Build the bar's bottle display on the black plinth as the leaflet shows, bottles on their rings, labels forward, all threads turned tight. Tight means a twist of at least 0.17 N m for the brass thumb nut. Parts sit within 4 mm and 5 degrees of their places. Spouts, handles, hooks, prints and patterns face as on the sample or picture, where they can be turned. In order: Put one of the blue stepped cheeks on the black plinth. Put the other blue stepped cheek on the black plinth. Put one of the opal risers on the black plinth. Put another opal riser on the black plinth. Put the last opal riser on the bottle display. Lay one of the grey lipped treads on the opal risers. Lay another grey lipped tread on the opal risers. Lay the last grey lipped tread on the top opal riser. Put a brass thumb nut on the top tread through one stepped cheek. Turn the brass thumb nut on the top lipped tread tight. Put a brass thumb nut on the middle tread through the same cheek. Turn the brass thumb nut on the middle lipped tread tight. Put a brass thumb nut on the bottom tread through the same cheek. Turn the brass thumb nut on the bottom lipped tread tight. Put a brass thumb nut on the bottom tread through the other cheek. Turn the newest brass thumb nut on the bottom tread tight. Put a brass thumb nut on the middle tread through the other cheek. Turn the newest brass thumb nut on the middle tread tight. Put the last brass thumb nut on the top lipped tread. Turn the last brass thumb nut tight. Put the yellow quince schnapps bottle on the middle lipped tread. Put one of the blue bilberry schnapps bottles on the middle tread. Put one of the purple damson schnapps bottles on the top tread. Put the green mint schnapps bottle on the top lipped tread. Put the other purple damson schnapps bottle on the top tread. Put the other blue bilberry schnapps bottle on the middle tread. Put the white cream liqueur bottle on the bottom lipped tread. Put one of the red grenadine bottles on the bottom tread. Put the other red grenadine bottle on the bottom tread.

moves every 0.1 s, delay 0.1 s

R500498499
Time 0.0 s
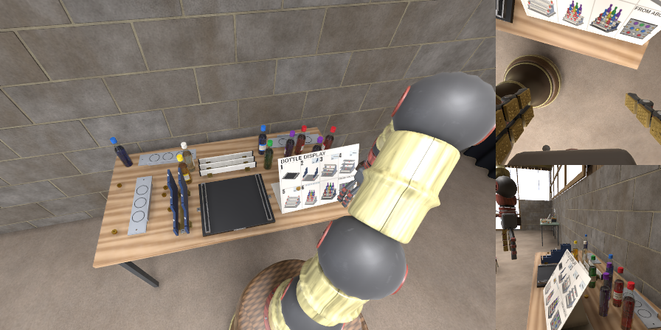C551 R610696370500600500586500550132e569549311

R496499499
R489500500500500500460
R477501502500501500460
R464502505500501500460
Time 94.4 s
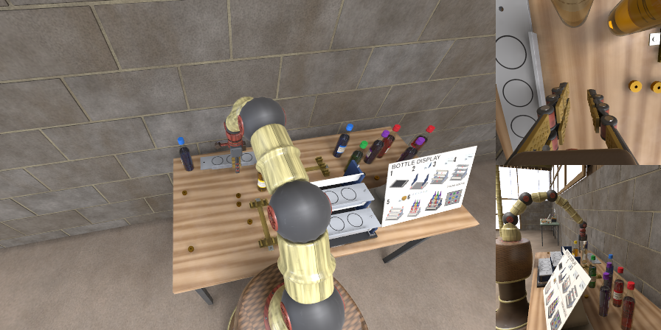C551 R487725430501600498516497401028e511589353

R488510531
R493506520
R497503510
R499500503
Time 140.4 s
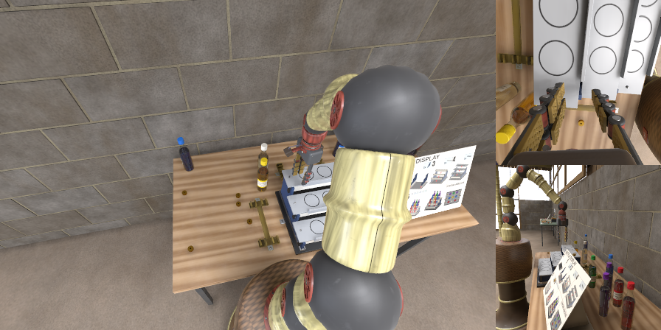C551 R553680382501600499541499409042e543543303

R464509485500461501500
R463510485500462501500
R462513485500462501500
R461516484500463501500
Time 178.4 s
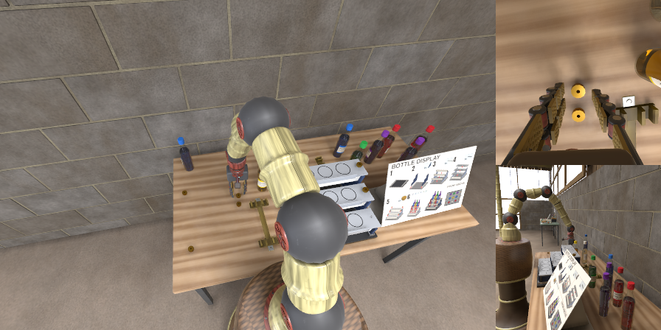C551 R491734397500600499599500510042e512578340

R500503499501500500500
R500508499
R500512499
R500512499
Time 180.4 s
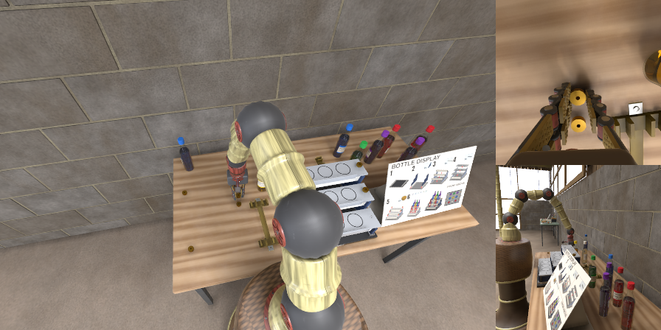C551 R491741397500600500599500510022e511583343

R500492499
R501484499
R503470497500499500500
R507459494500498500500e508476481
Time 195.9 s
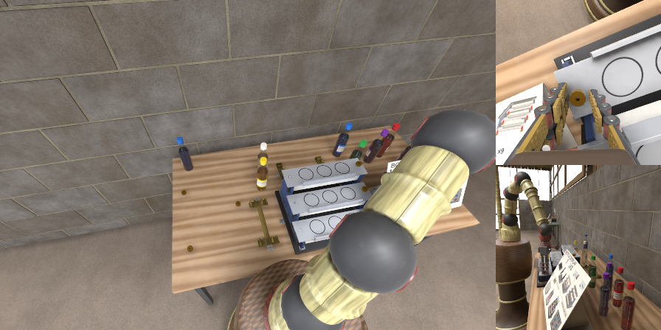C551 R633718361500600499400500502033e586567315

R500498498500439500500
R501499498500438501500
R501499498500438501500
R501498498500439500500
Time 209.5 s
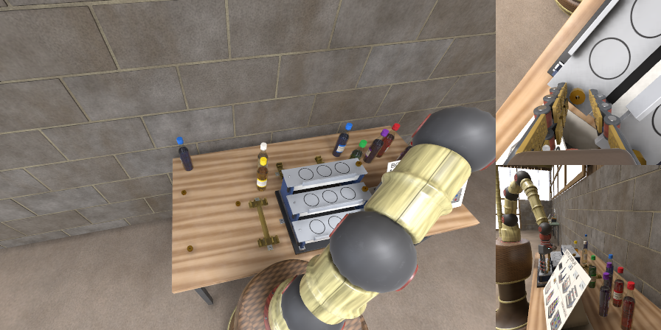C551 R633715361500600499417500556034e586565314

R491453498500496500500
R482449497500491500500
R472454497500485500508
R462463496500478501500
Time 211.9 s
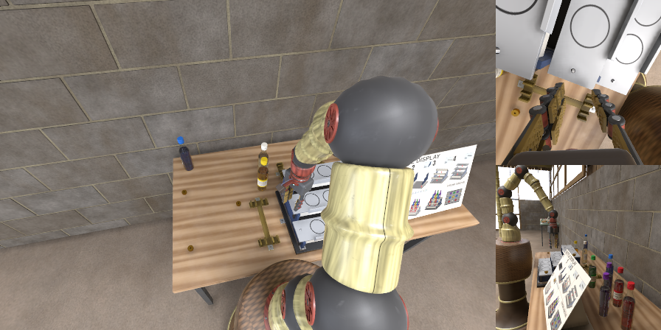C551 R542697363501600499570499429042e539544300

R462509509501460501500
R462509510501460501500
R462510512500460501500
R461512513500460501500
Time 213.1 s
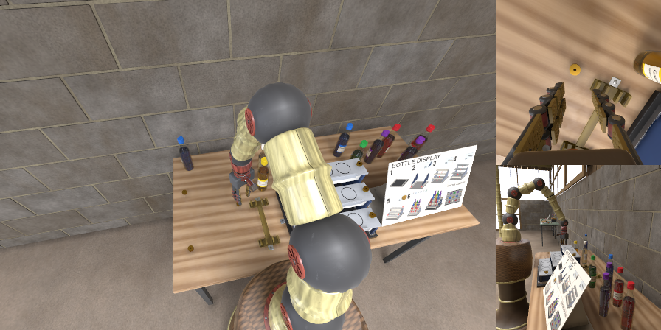C551 R494722383501600499574500567042e515565329

R491529507501494501500
R497520503
R500510500501499501500
hold
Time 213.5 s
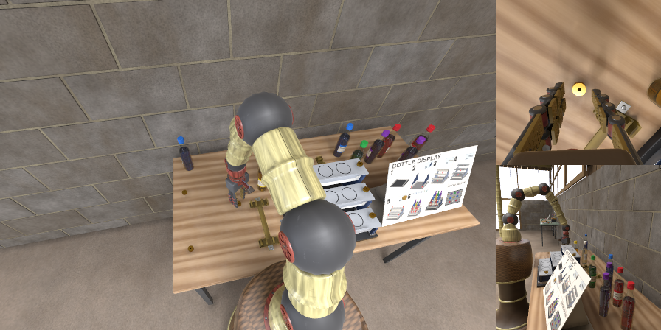C551 R492732385501600499570500571042e512572334

R500500499
hold
hold
hold
hold
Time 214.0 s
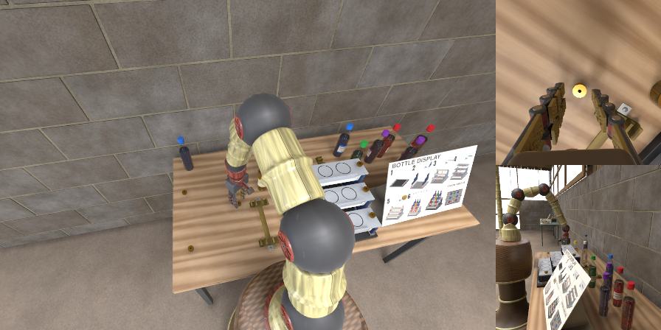C551 R491732385500600499570500572042e511573335

R502499500
hold
hold
hold
R501503499
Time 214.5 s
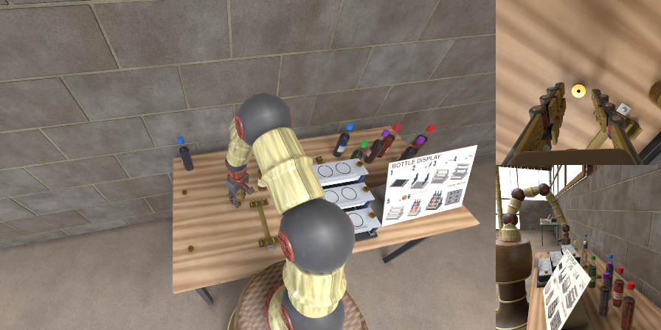C551 R492732385500600499570500572042e511573335

R501508499
R501512500
R500512500
R500510500
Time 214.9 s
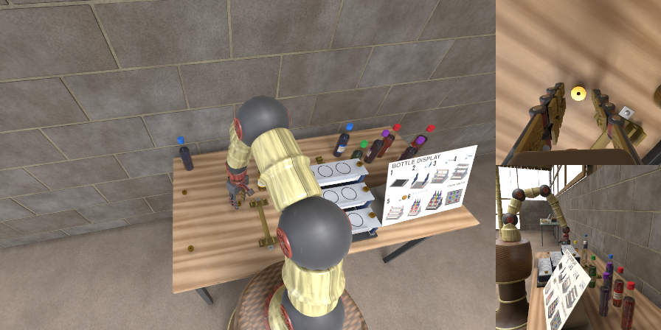C551 R492737385500600499570501572042e511575337

R500507499
R501503499
hold
hold
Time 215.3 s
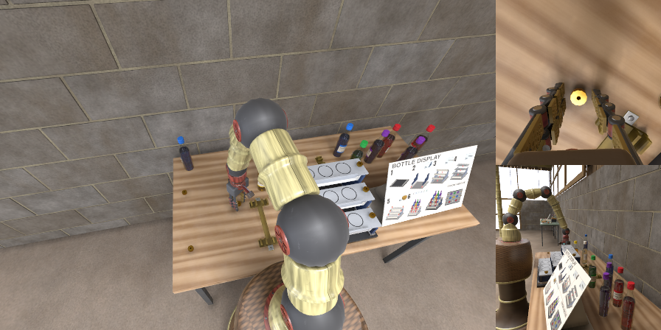C551 R492740385500600499570500572042e510578338

R500498500501500500470
hold
hold
hold
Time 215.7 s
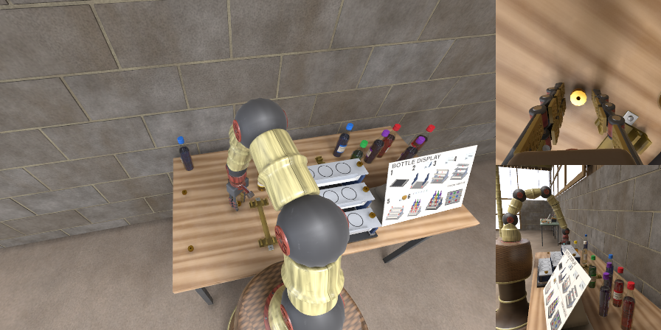C551 R492740385500600500570500572042e510578338

hold
hold
hold
hold
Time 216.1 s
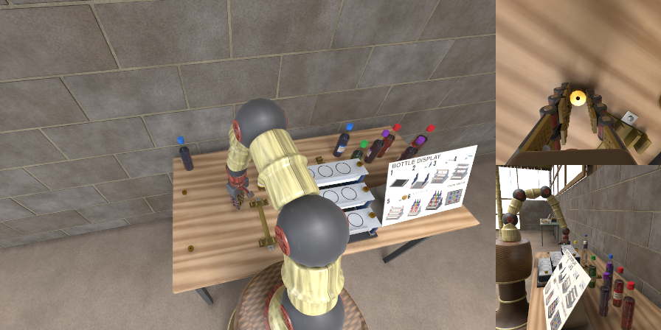C551 R492740385500600500570500572023e510578338

hold
hold
hold
hold
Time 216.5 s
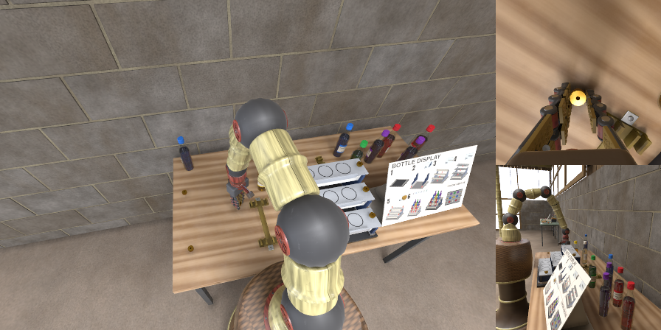C551 R492740385500600500570500572022e510578338

hold
hold
R502492498
R504485496500499500500
R513476490500493501500
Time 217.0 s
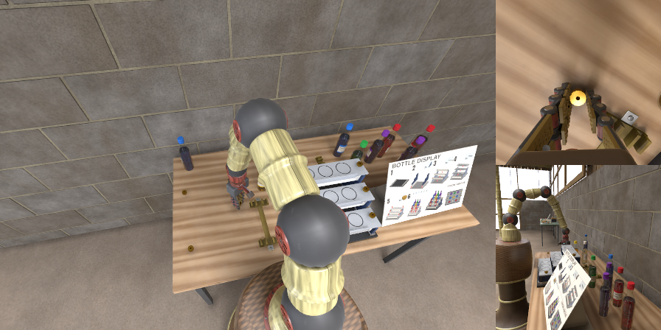C551 R492739385500600500570500572022e510577338

R524471481500486500500
R534471473500478500500
R538475467499471499500
R538480466499466499500
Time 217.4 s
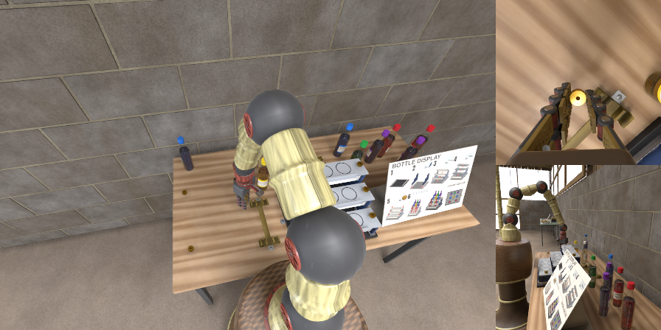C551 R501728378499600501554500584022e517567329

R536483467499464499500
R535485467500463499500
R534487468500462499500
R535488468500461499500
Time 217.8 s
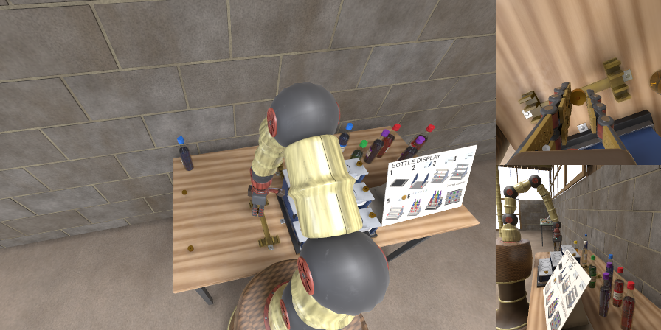C551 R518720363499600501499499600022e529556316

R536488470499461499500
R538488472499462499500
R540488473500463499500
R543488475500465499500
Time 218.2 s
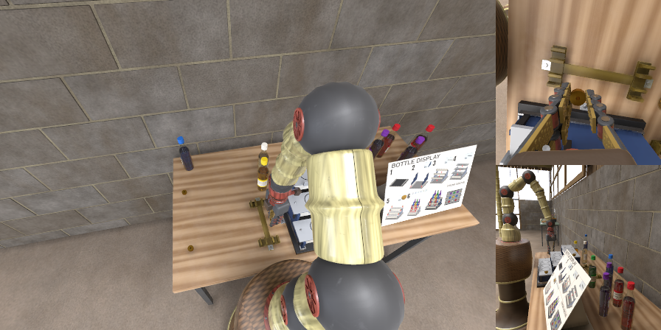C551 R531716353499600500452499588022e535552309

R544488478500467498500
R541491484499473498500
R535495489499481499500
R525499494499488499500
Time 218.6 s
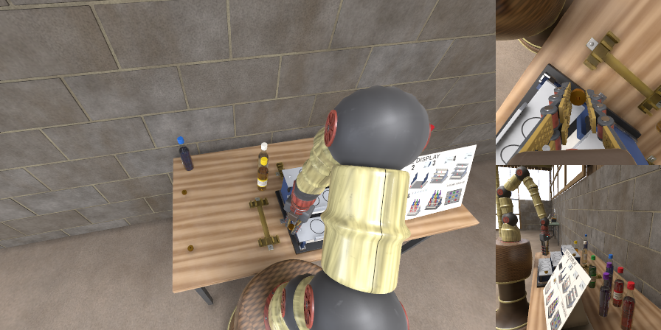C551 R548712344499600500417499556022e543548301

R515502497500494499500
R507502498
R502500499500499499500
hold
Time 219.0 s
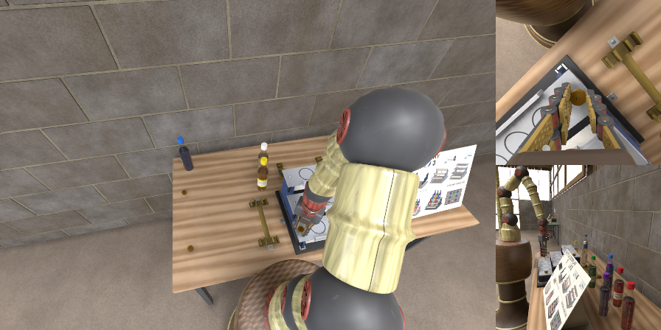C551 R556713342499600500411499546022e546548301

hold
R502501503
R504503507
R504505506
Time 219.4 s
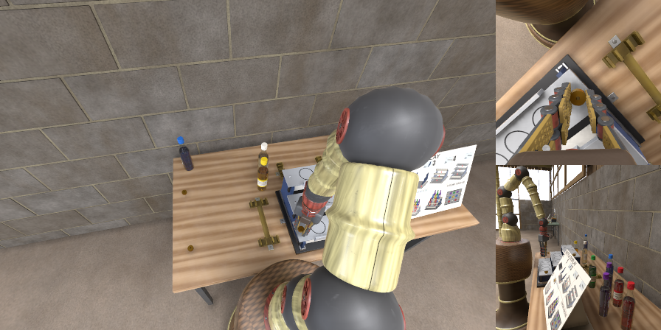C551 R556713343500600500411500546022e546548302

R502506503
R501506500
R500504499
R500502499
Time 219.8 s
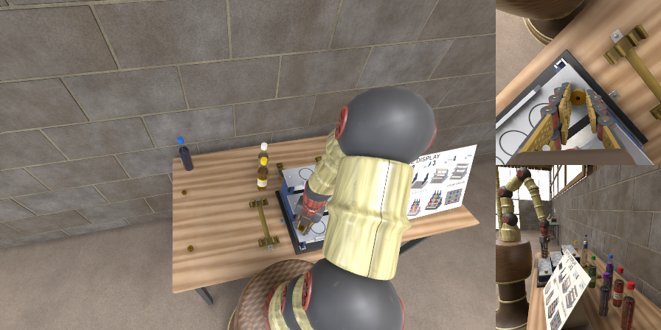C551 R557716345500600499411500546022e547551305

hold
hold
R500500500500525500500
R500500500500550500500
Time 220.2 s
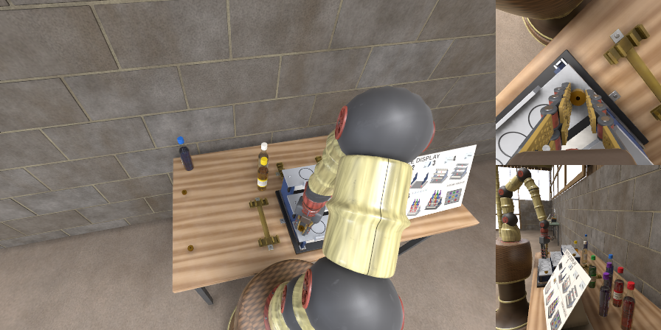C551 R557717345500600500411500546022e547551306

R501500500500561500500
R501500500500562500500
R501500500500562500500
R501500500500562500500
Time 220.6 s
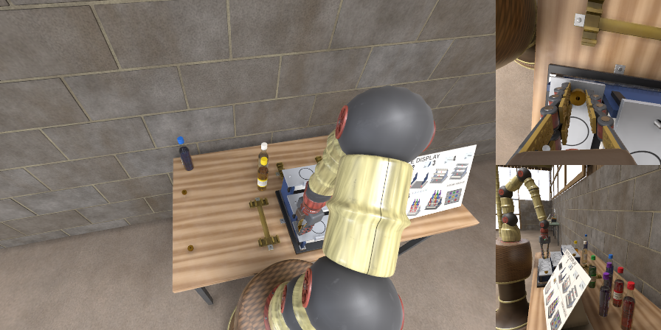C551 R557717345499600500471500596022e548551306

R501500500500562500500
R502500500500562500500
R502500499500562500500
R502500499500562500500
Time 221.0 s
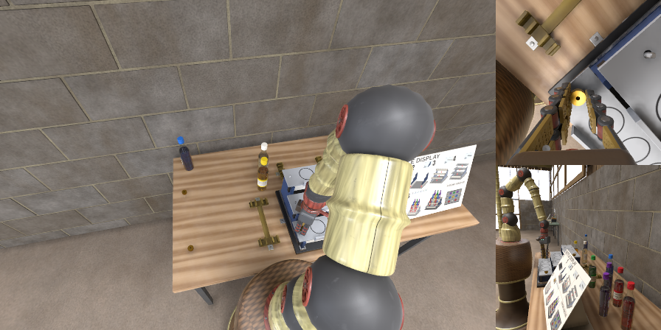C551 R557717345500600500557500582022e548551307

R501500499500562500500
R501500499500562500500
R501500498500562500500
R501500498500562500500
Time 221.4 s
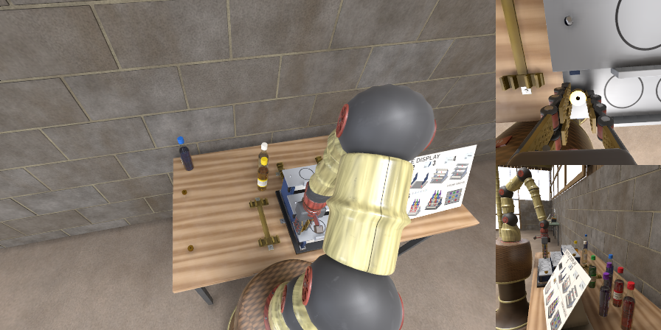C551 R558717345500600500600500507022e548551307

R501500498500562500500
R501500498500562500500
R500500498500562500500
R500500498500562500500
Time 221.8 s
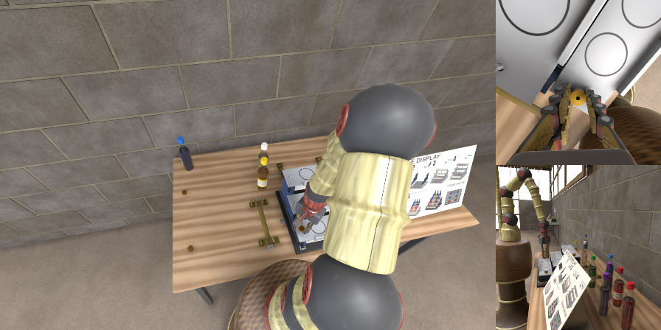C551 R558717345500600500567500426022e548551307

R500500498501562500500
R500500498501562500500
R499500498500562500500
R499500498500562500500
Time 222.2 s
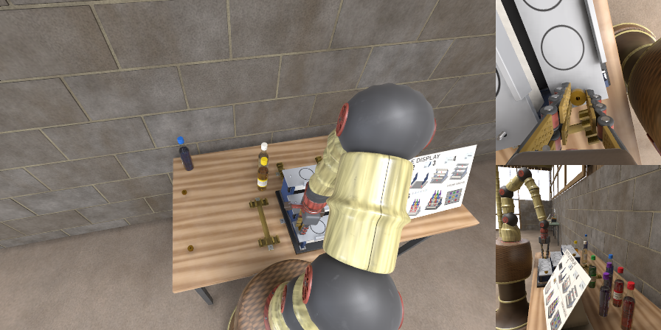C551 R557717345500600500484500401022e548551307

R499500499500562500500
R499500499500562500500
R499500499500562500500
R499500499500558500500
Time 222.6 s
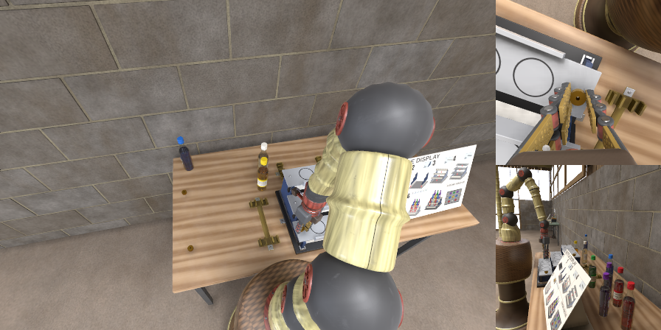C551 R557717345500600500413500451022e548551307

R499500499501537500500
hold
hold
hold
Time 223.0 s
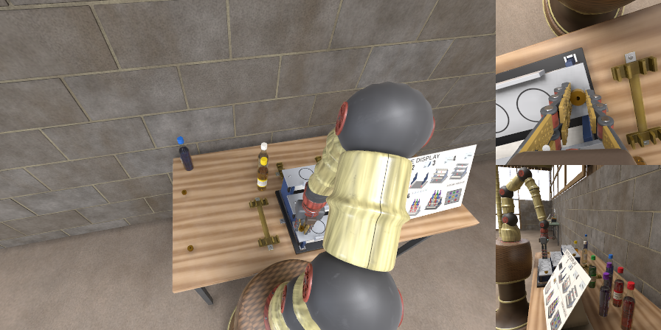C551 R557717345500600500400500504022e548550308

R500500499500500500511
hold
hold
hold
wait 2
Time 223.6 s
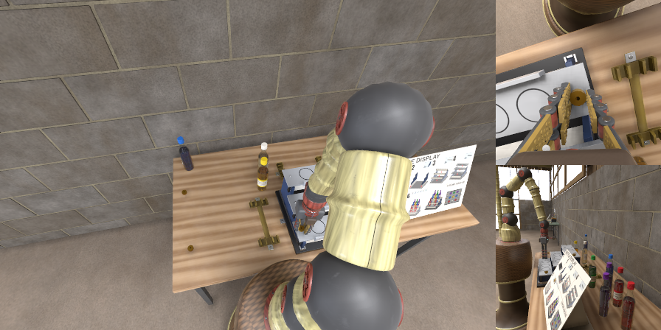C551 R557717345500600500400500504026e548551308

hold
hold
R499498498500487500500
R499498498500463500500
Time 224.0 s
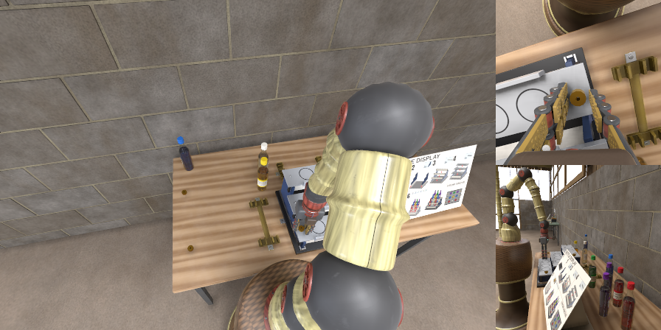C551 R557717345500600500400500502033e548551308

R500498498500445500500
R501499498500440500500
R501499499500439500500
R500499499500439500500
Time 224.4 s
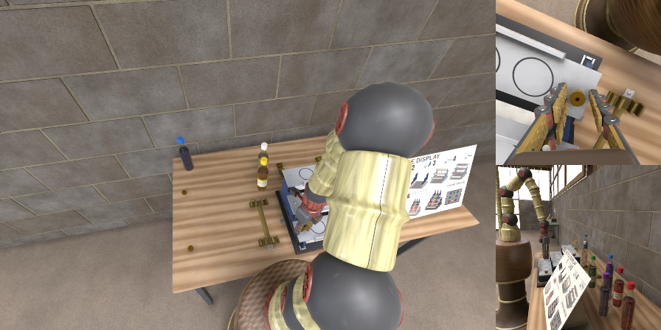C551 R557717344500600499427500432033e548551307

R500498499501439500500
R501498498501439500500
R501498498500438500500
R501499499500438500500
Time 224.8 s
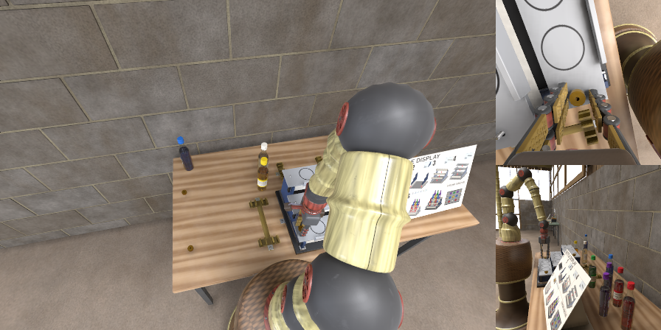C551 R557717344500600500508500400033e548550307

R501499500500439500500
R501499500500439500500
R500498500500439499500
R500498499500439499500
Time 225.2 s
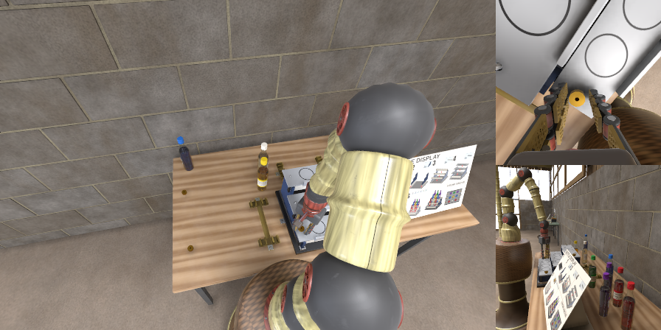C551 R558717345500600500583500445033e548551307

R500499499500438500500
R500499500500438500500
R500499500500439500500
R499498500500439500500
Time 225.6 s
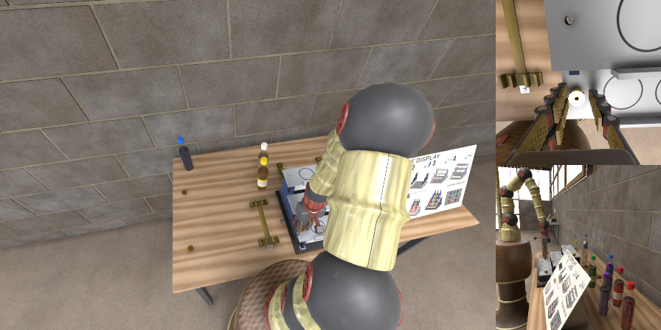C551 R558717345500600500595500531033e548551308

R499498499500439500500
R499498499500439500500
R499499499500439500500
R499499499501439500500
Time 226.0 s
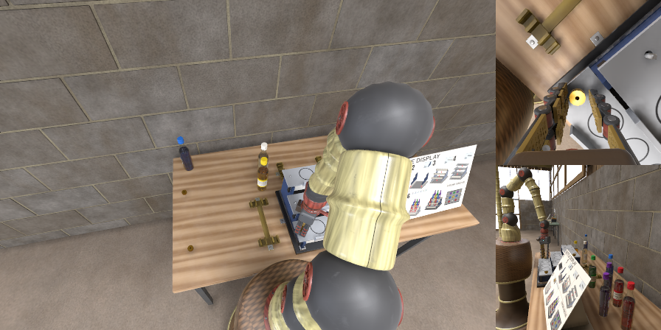C551 R557717345500600499535501594033e548551308

R499499499501452500479
R500498499500476500500
hold
hold
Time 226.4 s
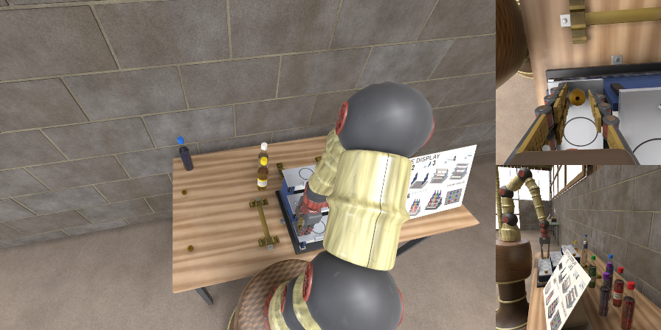C551 R557717345500600500481500598030e548551308

hold
R499499500501500500500
hold
hold
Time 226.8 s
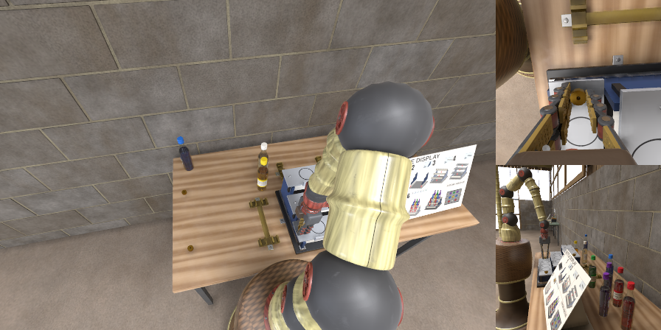C551 R557717345500600499481501598022e548551308

hold
hold
R500499500501514500500
R500499500501538500500
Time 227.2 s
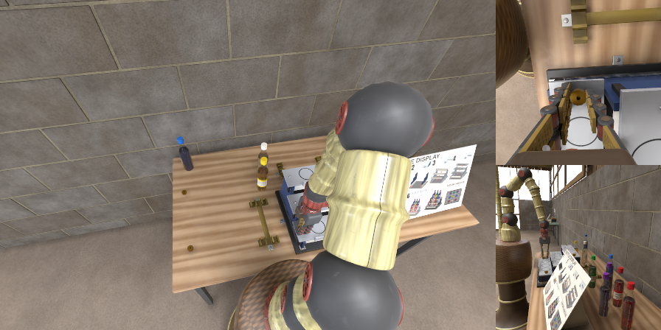C551 R557717345500600499483501598022e548551308

R500499500500555500500
R501499500500561500500
R501499500501562500500
R501499500501562500500
